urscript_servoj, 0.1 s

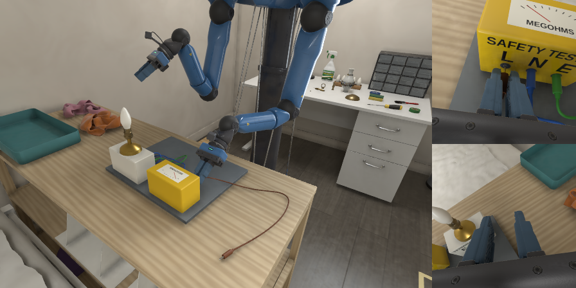R joints 0 10 142 160 100 15, 525 -292 327, 74 -33 -59, -45 -89 -6, 31. L joints -19 6 92 -20 -48 -156, 632 83 63, 80 -1 -60, -2 -100 0, 12. Torso joints 662. Base. Camera 1163 527 590, -71 -50 -49, -58 81 2
servoj([0.0067, 0.1723, 2.4823, 2.8011, 1.7430, 0.2648]) # right
rq_move(172) # right
servoj([-0.3336, 0.1065, 1.6053, -0.3405, -0.8378, -2.7206]) # left
rq_move(223) # left
set_torso([0.662])
set_base([0.000, 0.000, 0.0000])

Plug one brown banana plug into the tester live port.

servoj([-0.3293, 0.1189, 1.5922, -0.3367, -0.8357, -2.7254]) # left
rq_move(254) # left
